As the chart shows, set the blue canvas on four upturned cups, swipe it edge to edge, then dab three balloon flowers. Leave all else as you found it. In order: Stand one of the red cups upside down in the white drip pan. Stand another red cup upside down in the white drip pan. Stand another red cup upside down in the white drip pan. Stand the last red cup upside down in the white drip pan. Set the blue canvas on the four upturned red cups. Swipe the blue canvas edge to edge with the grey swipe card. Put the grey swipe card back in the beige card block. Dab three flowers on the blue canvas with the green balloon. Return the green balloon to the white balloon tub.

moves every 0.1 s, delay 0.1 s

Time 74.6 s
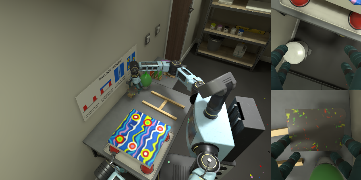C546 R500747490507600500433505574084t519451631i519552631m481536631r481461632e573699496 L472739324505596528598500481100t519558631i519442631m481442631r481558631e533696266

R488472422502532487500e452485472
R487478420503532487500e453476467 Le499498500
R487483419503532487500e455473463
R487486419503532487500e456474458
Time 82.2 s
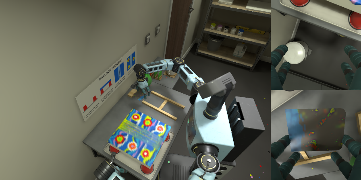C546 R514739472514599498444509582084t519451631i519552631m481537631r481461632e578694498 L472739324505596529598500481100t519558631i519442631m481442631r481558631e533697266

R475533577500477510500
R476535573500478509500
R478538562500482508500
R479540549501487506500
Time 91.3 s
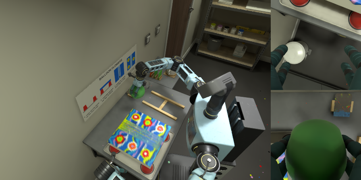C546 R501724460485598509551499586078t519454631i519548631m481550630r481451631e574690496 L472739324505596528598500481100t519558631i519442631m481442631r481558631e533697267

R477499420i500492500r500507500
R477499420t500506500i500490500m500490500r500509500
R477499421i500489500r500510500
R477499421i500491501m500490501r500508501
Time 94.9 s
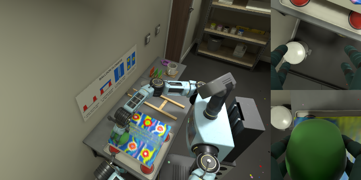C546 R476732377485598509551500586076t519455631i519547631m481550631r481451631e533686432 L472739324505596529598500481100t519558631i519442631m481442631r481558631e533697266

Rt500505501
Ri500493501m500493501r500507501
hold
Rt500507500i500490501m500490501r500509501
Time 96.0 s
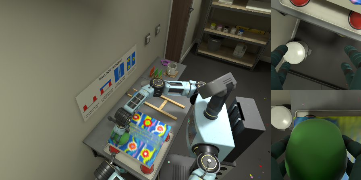C546 R476732377485598509551500586077t519454631i519547631m481550630r481451630e533686432 L472739324505596529598500481100t519558631i519442631m481442631r481558631e533697267

R527478517m500493501r500506501
R543483529
R556489538
R566493544i500493501m500493501e516496566
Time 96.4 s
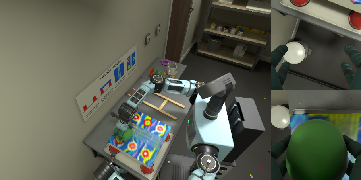C546 R483726381484598509551500586077t519454631i519548630m481550630r481450631e533683440 L472739324505596529598500481100t519558631i519442631m481442631r481558631e533697266

R571496547e523490566
R572497547i500494501e528489562
R571498545i500493500e530494556
R562503539i500492500m500491500r500508500
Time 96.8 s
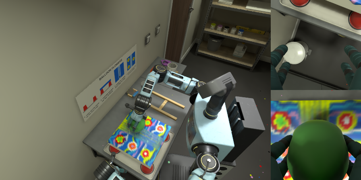C546 R503724395483598508551501586077t519455631i519548631m481550631r481450631e539681461 L472739324505596529598500481100t519558631i519442631m481442631r481558631e533697266

R549508532t500506500i500491500
R532517522m500491501
R519523513t500505501m500492501r500507501
R509525506i500493501m500493501r500506501
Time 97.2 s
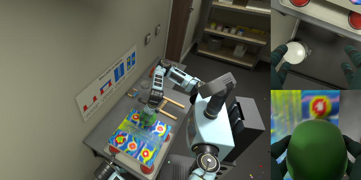C546 R519726406484598508551501586076t519455631i519547631m481549630r481451630e547682474 L472739324505596529598500481100t519558631i519442631m481442631r481558631e533697266

R504523502
R502518501t500505500i500492501m500492501r500507501
R502513500t500508500i500487501m500487501r500512501
R502510501t500510500i500484500m500485501r500515501
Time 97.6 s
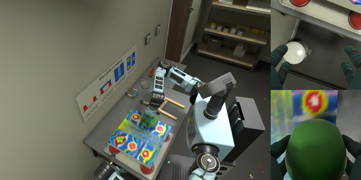C546 R521733407485598509551500586078t519454631i519548631m481550630r481450631e548685476 L472739324505596529598500481100t519558631i519442631m481442631r481558631e533697266

Ri500485500
Rt500508500i500488500m500487500r500512500
Rt500506500i500491500m500490500r500510500
Rt500505500i500492500m500492500r500508500
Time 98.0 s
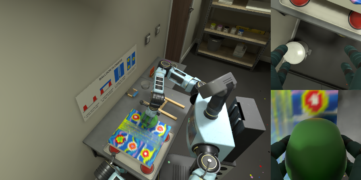C546 R521734407484598509551500586076t519455631i519547630m481549630r481451630e548686476 L472739324505596529598500481100t519558631i519442631m481442631r481558631e533697267

Ri500493501m500492501r500507501
R501504501t499505501i500493501m500493501r500507501
R501499501i500493501r500507501
R501491500t500505501i500493501r500507501
R501482499i500492501r500508501
R500477491500499500500t500507500i500490501m500489501r500510501
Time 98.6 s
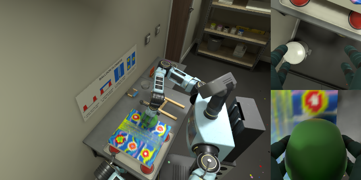C546 R521733407485598509551500586078t519454631i519548630m481551630r481450630e548685476 L472739324505596529598500481100t519558631i519442631m481442631r481558631e533697267

R499477479500497500500t500508500i500488500m500488501r500512501
R497481461500494500500m500488501
R495488443500492500500t500506500i500490500m500490501r500509500
R493493429500490500500t500505500i500492500m500492500r500507500
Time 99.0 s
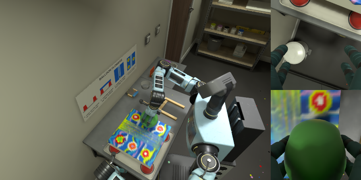C546 R521726402485598509549500587075t519455631i519546631m481549631r481452631e545682471 L472739324505596528598500481100t519558631i519442631m481442631r481558631e533697266

R493496421500489500500i500493500
R493496418499488500500t500504500m500493500r500506500
R494496419499488501500i500494501m500494501
R494500426499489501500r500506501
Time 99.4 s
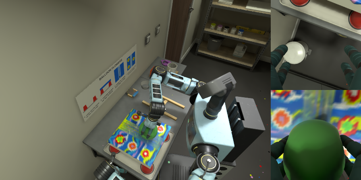C546 R518724379485599508539499592076t519455631i519547631m481549630r481451631e536679450 L472739324505596528598500481100t519558631i519442631m481442631r481558631e533697266

R495505438499491501500
R497512455499493501500r500506501
R498520473
R500524487t500505500i500491500m500491500r500508500
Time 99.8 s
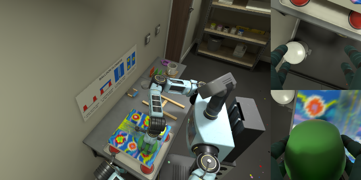C546 R517725357484599506529498596077t519454631i519548631m481550631r481451631e534679430 L472739323505596529598500481100t519558631i519442631m481442631r481558631e533697267

R500524496t500506500
R501520499
R501515500m500492501r500507501
R501511501t500504500i500493500
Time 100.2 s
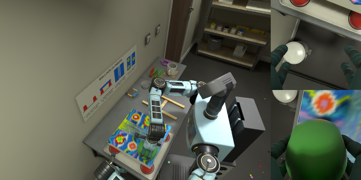C546 R516732354483598505527499596076t519455631i519547631m481550630r481451630e534682427 L472739324505596528598500481100t519558631i519442631m481442631r481558631e533697267

Rm500493501r500506501
Ri500493501
hold
hold
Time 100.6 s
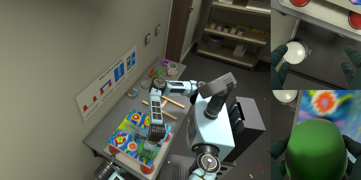C546 R516734354483598505527500596079t519454630i519549630m481551630r481450630e533682427 L472739324505596529598500481100t519558631i519442631m481442631r481558631e533697267

R501500501r500506501
R501495501
R501486503
R501479506i500493501
R501477518499501500500m500493501
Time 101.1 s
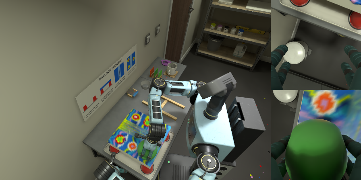C546 R516731354483598505527499596078t519454630i519548631m481551630r481450631e534682427 L472739324505596529598500481100t519558631i519442631m481442631r481558631e533697267

R502479533t500504501
R503485552500502500500
R504490568500503500500
R504494579501504500500t500507500i500489500m500489501r500510500
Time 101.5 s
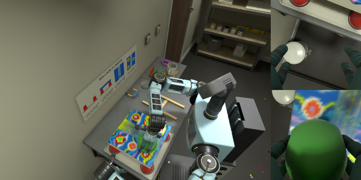C546 R516725364483598504528501596078t519454631i519548631m481551630r481450631e534679435 L472739324505596529598500481100t519558631i519442631m481442631r481558631e533697267

R505496583501504500500t500510500i500485500m500485501r500514500
R505497585501504499500t500510500i500485500m500484501r500515500
R505497585501504499500t500508500i500488500m500488500r500512500
R505497586501504499500t500506500i500491500m500491500r500509500
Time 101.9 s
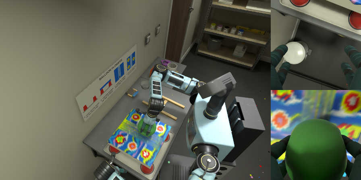C546 R517724390483598505532501595073t519456631i519546631m481547631r481453631e539680459 L472739324505596529598500481100t519558631i519442631m481442631r481558631e533697266

R505497586501504499500t500505500i500492500m500493500r500507500
R505497586501504500500t500504500i500493500r500506500
R505498586501504500500i500493501m500493501r500506501
R505499586501504500500i500494501m500494501r500506501e563509548
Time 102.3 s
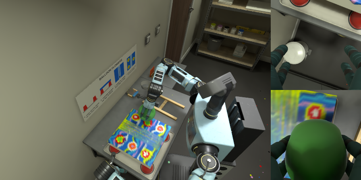C546 R518723416483598505536501593075t519455631i519547631m481549630r481452630e552683481 L472739324505596529598500481100t519558631i519442631m481442631r481558631e533697266

R505499586501504499500t500504501r500506501
R505500586501504499500r500506501
R505501586501504499500t500504500i500493500
R505504586501504500500t500507500i500489500m500489501r500510501
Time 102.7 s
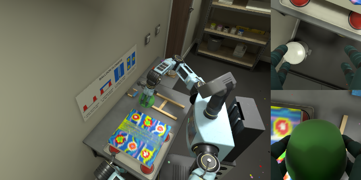C546 R518723443484599506540501592078t519454631i519548631m481550631r481450631e573687495 L472739324505596529598500481100t519558631i519442631m481442631r481558631e533697266

R505507585501504500500t500510500i500484500m500484501r500515501
R505510585501504500500i500485500m500485500r500514500
R505512585501504500500t500507500i500489500m500488500r500511500
R505513585502504500500t500506500i500491500m500491500r500508500
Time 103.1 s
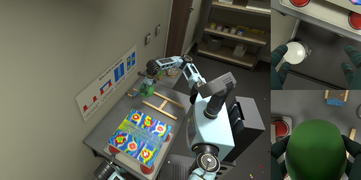C546 R519725469484599506543501590073t519456631i519545631m481547631r481453631e591691501 L472739324505596529598500481100t519558631i519442631m481442631r481558631e533697266

R505513585502504500500t500505500i500493500m500493500r500507500
R505513585502504500500t500504500i500493500m500494500r500506500
R505514584501504500500i500494500
R505515582501504500500t500504500m500494500r500506500
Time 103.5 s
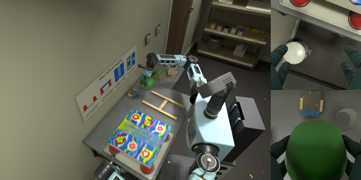C546 R520729496485599507547501588076t519455631i519547631m481549630r481451631e601693502 L472739324505596528598500481100t519558631i519442631m481442631r481558631e533697267

R505517578501504500500m500494501
R505524565i500494501r500506501
R504532550502503500500
R503540531r500506501
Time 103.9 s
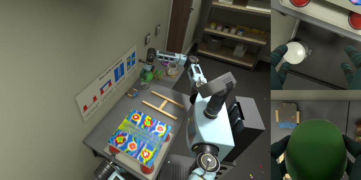C546 R521735519485599507550501587077t519454631i519548631m481550630r481451631e603693502 L472739324505596528598500481100t519558631i519442631m481442631r481558631e533697267

R502543516i500492500
R502540506t500506500i500490500m500490500r500509500
R502534502501500501500
R502525500
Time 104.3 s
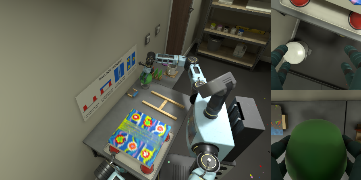C546 R521748525486599509551500586076t519455631i519547631m481550630r481451631e603695502 L472739324505596528598500481100t519558631i519442631m481442631r481558631e533697267

R501516500m500492501r500507501
R501509499t500505501i500493501m500493501
Rr500506501
Rt500504501m500493501
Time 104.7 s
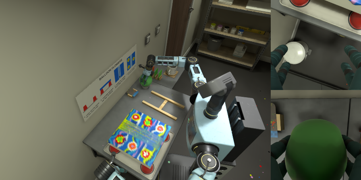C546 R521754525485598509551500586077t519455631i519548631m481550630r481451631e604695502 L472739324505596528598500481100t519558631i519442631m481442631r481558631e533697267

Rt500505500i500491500m500492501r500508500
Rt500508500i500487500m500487501r500512501
Rt500511499i500484499m500483500r500516500
Rt500508500i500487501m500487501r500513501
Rt500497502i500500502m500499502r500501502
Rt500485501i500513501m500511501r500488501
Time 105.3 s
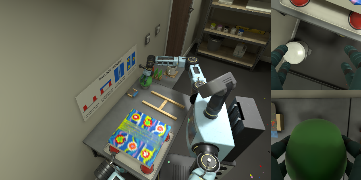C546 R521754525485598509551500586074t519456631i519546631m481548631r481453631e604695502 L472739324505596528598500481100t519558631i519442631m481442631r481558631e533697267

Rt500483500i500516500m500514500r500486500
Rt500486498i500514499m500512499r500488499
Rt500492499i500508499
Rt500498500i500502500m500502500r500498500
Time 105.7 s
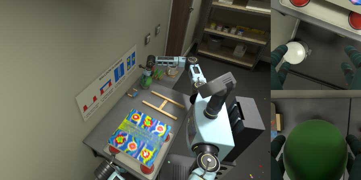C546 R521754525485598509551500586109t519437631i519563631m481563631r481438631e604696502 L472739324505596528598500481100t519558631i519442631m481442631r481558631e533697267

Rt500501500
R501497499t500499500i500502500m500502500r500498500
R501493499t500498500
R500486500m500502500
R500477500
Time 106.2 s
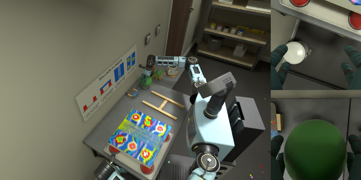C546 R521753525485598509551500586112t519434631i519566631m481566631r481434631e604695502 L472739324505596528598500481100t519558631i519442631m481442631r481558631e533697267

R501465499
R501454499
R503445498
R506441496
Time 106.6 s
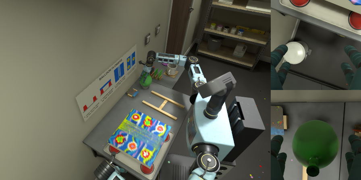C546 R521742525485598509551500586112t519434631i519566631m481566631r481434631e604695502 L472739324505596528598500481100t519558631i519442631m481442631r481558631e533697267

R514444491
R523451486
R528462483
R528474483
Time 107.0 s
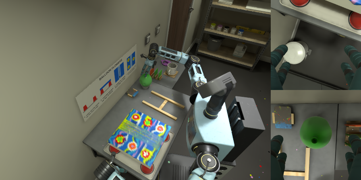C546 R525725522484598509551500586112t519434631i519566631m481566631r481434631e605693502 L472739324505596528598500481100t519558631i519442631m481442631r481558631e533697267

R521485487
R513493492
hold
hold
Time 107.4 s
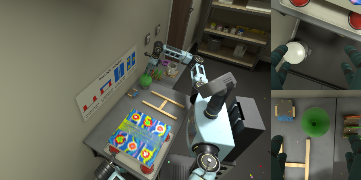C546 R531720519485598509551500586112t519434631i519566631m481566631r481434631e611692501 L472739324505596528598500481100t519558631i519442631m481442631r481558631e533697267

hold
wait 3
R501499498
hold
hold
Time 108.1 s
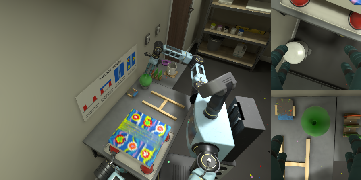C546 R532720518485598509551500586112t519434631i519566631m481566631r481434631e611692501 L472739324505596528598500481100t519558631i519442631m481442631r481558631e533697267

hold
hold
hold
hold
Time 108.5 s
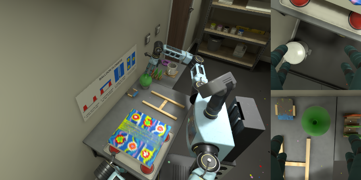C546 R532720518485598509551500586112t519434631i519566631m481566631r481434631e611692501 L472739324505596528598500481100t519558631i519442631m481442631r481558631e533697267

hold
hold
hold
hold
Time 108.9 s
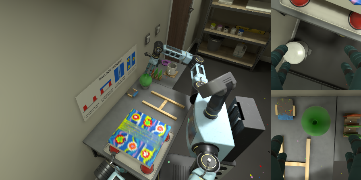C546 R532720518485598509551500586112t519434631i519566631m481566631r481434631e611692501 L472739324505596528598500481100t519558631i519442631m481442631r481558631e533697267

done
